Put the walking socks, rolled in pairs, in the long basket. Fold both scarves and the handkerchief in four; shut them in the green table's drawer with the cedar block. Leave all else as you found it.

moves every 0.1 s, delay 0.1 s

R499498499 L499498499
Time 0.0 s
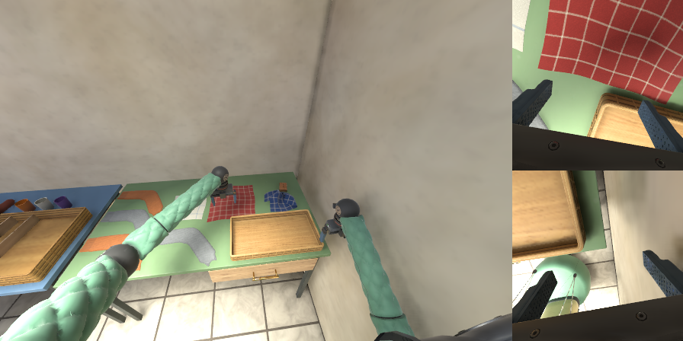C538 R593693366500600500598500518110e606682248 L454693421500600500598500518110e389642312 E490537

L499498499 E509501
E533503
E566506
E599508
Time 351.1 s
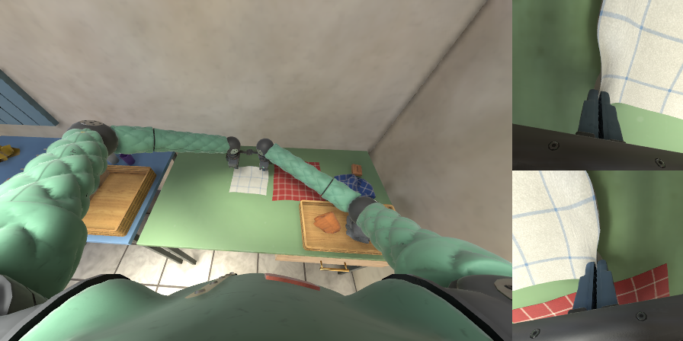C553 R512705411501599512510488599002e603650316 L471705415502599513489513401002e377589347 E500552

R503506520491500500500 L503506519491500502500
R503506519495500500500 L503507518495500501500
R503505517 L503506516
R502504513 L502504512
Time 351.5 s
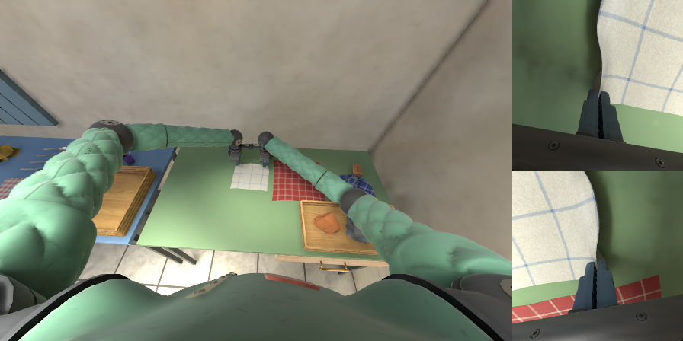C553 R513709420500600499511501599002e595647323 L472709423500600500489500401002e386592351 E500552

R501501508 L501501508
R501500503 L500500504
L501499500500500500500
R501499499
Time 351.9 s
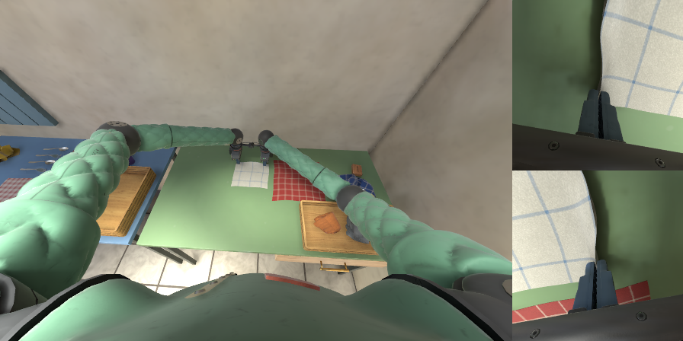C553 R514710424500600500510500599002e593646325 L472710428500600500489500401002e389594351 E500552

hold
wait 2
R500499499502500500500 L500498500502500500500
R500499500504500500500 L500498500504500500500
R501498500507500500500 L500498500507500499500
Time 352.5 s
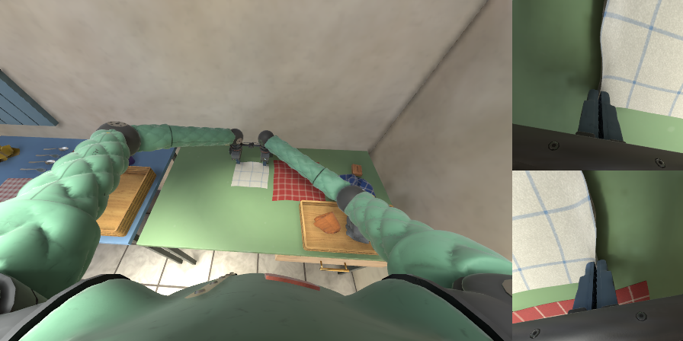C553 R513711424500600502511498599002e594646324 L472710428500600503489503401002e389594351 E500552

R501498500509500499500 L501498500509500499500e499500499
R501498499511500499500 L500498499511500499500
R500498499512500499500 L500498499512500499500
R500499498513500499500 L500500498512500499500
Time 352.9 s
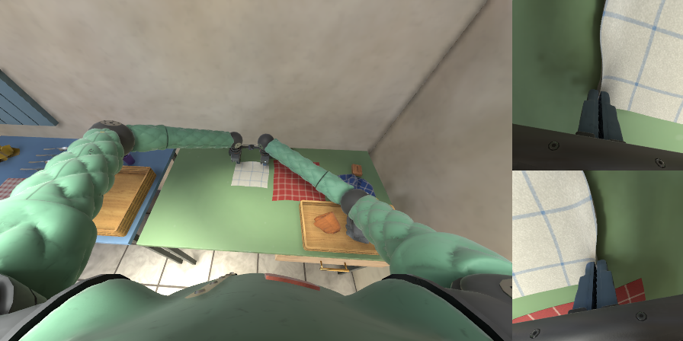C553 R514710425502598518510482598002e598648321 L472710428502598518489518402002e384592350 E500552

R500500498513500499500 L500500498512500499500
R500500498511500499500 L500500497511500499500
R500502496509500499500 L500501495509500499500
R500505493507500500500 L500504493507500499500
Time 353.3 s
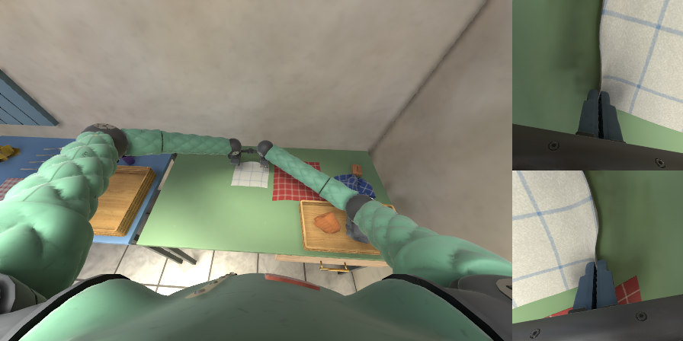C553 R513711424503594533510466594002e602650316 L472711427503594533490533406002e380594347 E500552

R500507492 L500507492e504508499
R500507493497500500500 L500508492497500500500e509504503
R500506493491500501500 L500505493492500501500
R500504494488500501500 L500503494488500501500
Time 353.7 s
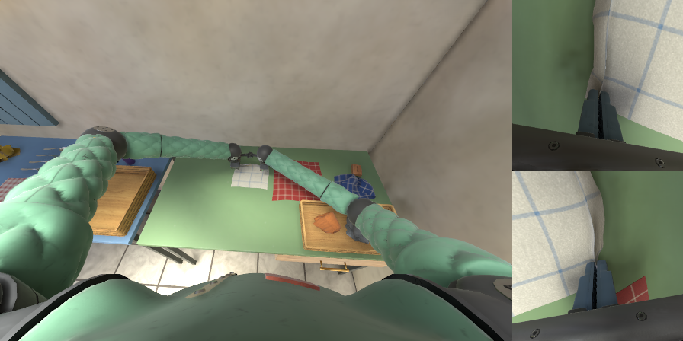C552 R513714422503595533510467594002e602652315 L472714425504594533490533406002e380595347 E500552

R500503494488500501500 L500502494488500501500
R500502494488500501500 L500502495488500502500
R500503495487500502500 L500502495487500502500
R500504496488500502500 L500502496488500502500
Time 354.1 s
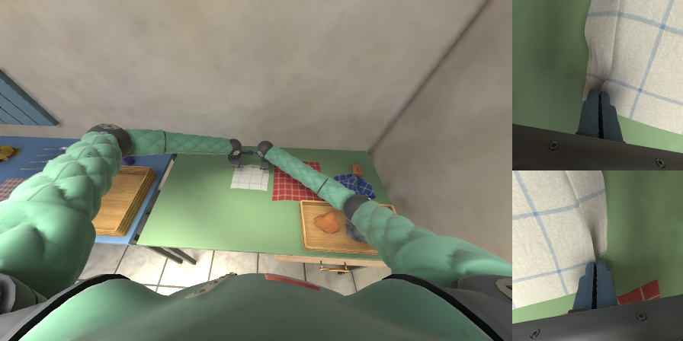C552 R513715420501599514511486598002e598650319 L472715424502599514489514402002e385594350 E500552

R500504497489500501500 L500502497489500501500
R501504497491500501500 L500502497491500501500
R500504497493500501500 L500503498494500501500
L500502497497500501500
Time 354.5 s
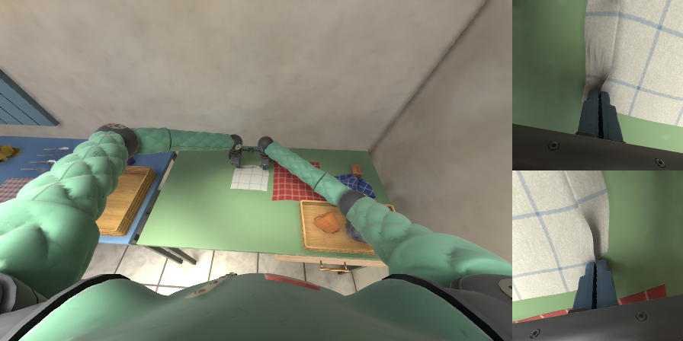C552 R513715420500600502511499599002e594649322 L472715423501600501489501401002e388595351 E500552

L500502497
hold
hold
R502504498499500500510 L500504499499500501510
R502504499498500500514 L500506500499500501514
